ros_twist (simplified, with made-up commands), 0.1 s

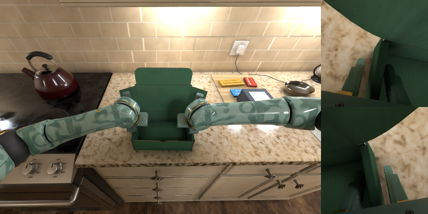R 490 -119 32, 49 -1 -87, -2 -100 0, 32. L 496 101 34, 49 -2 -87, -3 -100 1, 32. Base. Head 0 46. Camera 131 0 511, 70 0 -72, 0 -100 0

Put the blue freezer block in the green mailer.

right_twist: {linear: {x: -0.078, y: -0.006, z: 0.166}, angular: {x: 0.01, y: 0.50, z: 0.00}}
right_gripper: {position: 0.032}
left_twist: {linear: {x: -0.077, y: 0.010, z: 0.170}, angular: {x: 0.04, y: 0.56, z: 0.00}}
left_gripper: {position: 0.032}
cmd_vel: {linear: {x: 0.000, y: 0.000}, angular: {z: 0.00}}
head: {pan: 0.00, tilt: 0.00}
